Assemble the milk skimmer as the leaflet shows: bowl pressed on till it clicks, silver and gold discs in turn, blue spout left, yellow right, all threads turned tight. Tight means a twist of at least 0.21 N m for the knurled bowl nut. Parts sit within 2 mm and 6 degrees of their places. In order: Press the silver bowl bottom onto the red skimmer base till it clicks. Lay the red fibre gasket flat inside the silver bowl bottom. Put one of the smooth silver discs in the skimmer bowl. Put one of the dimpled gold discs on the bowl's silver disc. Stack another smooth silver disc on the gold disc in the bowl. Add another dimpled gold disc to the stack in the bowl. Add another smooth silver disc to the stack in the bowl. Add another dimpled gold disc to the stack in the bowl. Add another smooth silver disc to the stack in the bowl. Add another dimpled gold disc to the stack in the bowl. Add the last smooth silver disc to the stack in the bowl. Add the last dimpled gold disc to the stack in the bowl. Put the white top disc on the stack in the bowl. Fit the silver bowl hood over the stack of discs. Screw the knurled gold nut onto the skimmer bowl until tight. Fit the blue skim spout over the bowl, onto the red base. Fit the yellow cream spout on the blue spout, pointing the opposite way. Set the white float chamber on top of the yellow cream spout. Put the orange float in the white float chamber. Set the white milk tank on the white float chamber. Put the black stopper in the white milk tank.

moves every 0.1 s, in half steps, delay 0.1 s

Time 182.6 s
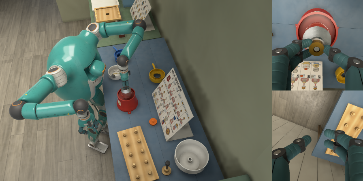C551 R429784413500600500580500561024t500479645i512520646m488520646e353729412 L472811518500600500489500599019t500518645i512482647m488482646e499739585

L498496500500522500500t500501500i500499500m500499500
Lt500502500i500498500m500498500
L498496500500498500500t500503500i500496500m500496500
L498498500500484500500t500503500i500496500m500496500
L500500500500464500500
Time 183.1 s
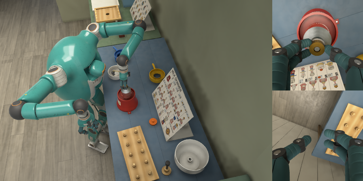C551 R429784413500600500580500561024t500479645i512520646m488520646e353729412 L472811518500600500516500599025t500522645i512480647m488479647e500740586

L500502500500434500500i500497500m500498500e498488498
L498500500502406500500t500501500
L498500500502394502500t500501500
L498500500500390500500
L500500500500390500500t500501500e496486498
